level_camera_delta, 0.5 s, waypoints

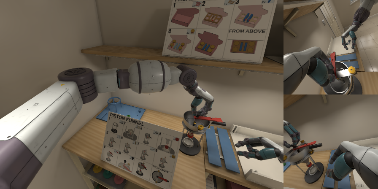R 492 520 330, -68 65 34, 46 0 89, 10, tips 21 37 153, 23 80 154, 8 54 93. L 317 410 475, 2 100 0, -99 2 -11, 17, tips 22 -39 152, 30 -76 154, 6 -76 154. Base. Camera 695, 0 52 85, 100 0 0

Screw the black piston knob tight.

R501500500500500500501t500500500i500500500m500500500 L501500501499506499487t501501500i500500500m500500500 B500500500
